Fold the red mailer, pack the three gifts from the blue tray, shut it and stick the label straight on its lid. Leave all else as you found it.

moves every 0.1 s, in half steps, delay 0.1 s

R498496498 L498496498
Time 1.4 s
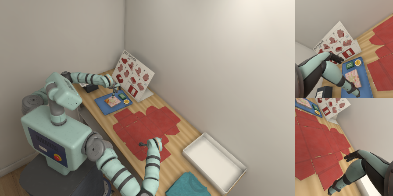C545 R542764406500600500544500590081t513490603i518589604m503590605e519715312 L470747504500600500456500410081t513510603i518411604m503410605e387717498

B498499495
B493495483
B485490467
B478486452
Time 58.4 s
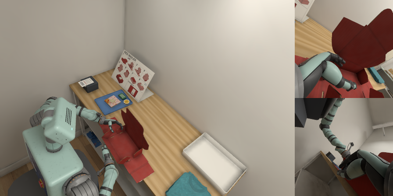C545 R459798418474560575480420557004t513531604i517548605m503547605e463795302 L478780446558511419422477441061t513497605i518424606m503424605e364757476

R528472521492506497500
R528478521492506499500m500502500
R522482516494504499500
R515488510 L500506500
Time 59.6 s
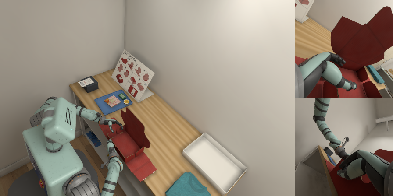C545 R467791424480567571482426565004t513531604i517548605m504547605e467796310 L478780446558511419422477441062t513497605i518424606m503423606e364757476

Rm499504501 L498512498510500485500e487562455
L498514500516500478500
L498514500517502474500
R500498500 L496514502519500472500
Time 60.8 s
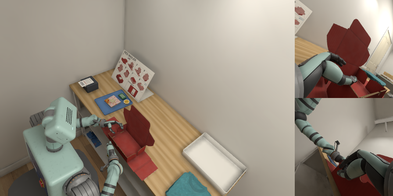C545 R467792418480566572482425564005t513531604i517548605m503549606e465795303 L478785447561510422421520441048t521487605i518430605m504424605e364786447

R555514414518512502500e489468413 Lt492507500i500497500m500501501
R570516416522514502500e459476438 Lt492508500i500497500
R574518416522516502500e440486462 Lt492507500i500497500m500500501
R574518416524516502500 Lt492506500m499500500
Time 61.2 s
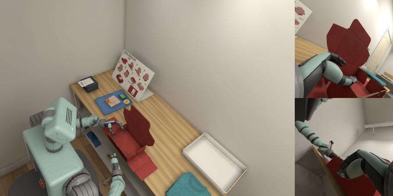C545 R479794399485556582489417555005t513531604i517548605m503548605e462789285 L478784447561510422421520441051t521489605i518427606m504424605e364785447

R574518416524516502500 Lt492506500
R572520418524516502500 Li500499500
R565534427524516502500e472506519 Lt491505500
R552550438523516504500e471518545
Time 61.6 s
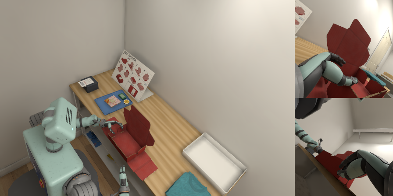C545 R495798382495540591495409540005t513531604i517548605m503548605e452787282 L478784447561510422421520441055t521492605i518425606m504423605e364786447

R538564462521516504500e483524554 Lt491505499
R529570485518514502500e508524554
R533554507512508501500e525522552 Lt491504499m500501500
R538530522506504499500e533518549
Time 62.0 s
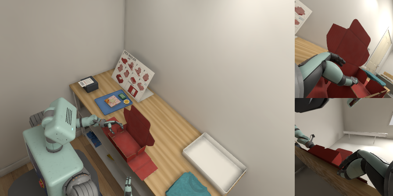C545 R505811373504525597501403525005t513531604i517548605m503548605e449792292 L478784447561510422421519441055t521492605i518425606m504423605e364786447

R537512526
R529500523
R517498512
R507498505 L498504498t491505500
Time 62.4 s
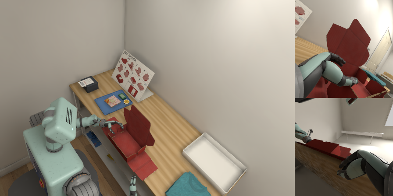C545 R513815378506522597501402522005t513531604i517548605m503548605e457795300 L478784447561511422421519441055t522492605i518425606m504423605e364785447

hold
hold
Li500499500
hold
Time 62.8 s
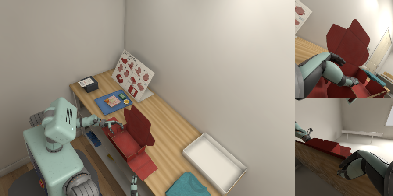C545 R513815378506522597501403522005t513531604i517548605m503548605e457795301 L478784447561510422421519441057t521494605i518424606m504423605e364785447

Lt491503499
L498506498t491502499i500501500
L498506498500500500500t491501500
Lt491503500
L498506498500500500500
hold
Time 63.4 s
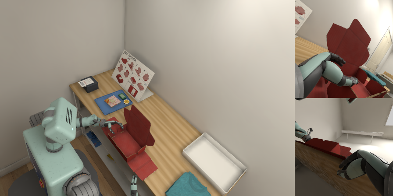C545 R513815378506522597501403522005t513531604i517548605m503548605e457795301 L478784447561511421421519441056t521493605i518425606m504423605e364785448

L498506498t491504499i500499500
hold
hold
R500492498t500497500i500502500m500502500
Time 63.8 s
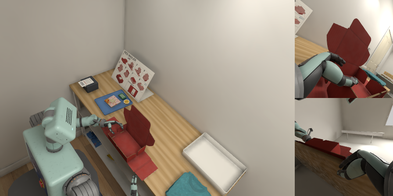C545 R513815378506522597501403522005t513531604i517548605m503548605e457795301 L478784447561511421421518441056t522493605i518425606m505423605e364785448

R500486496t500492500i500508500m500508500
R498480496500498500500t500487500i500513500m500513500
R497474494500496500500t500483500i500517500m500513500
R499472494498494500500t500481500i500518500m500515500
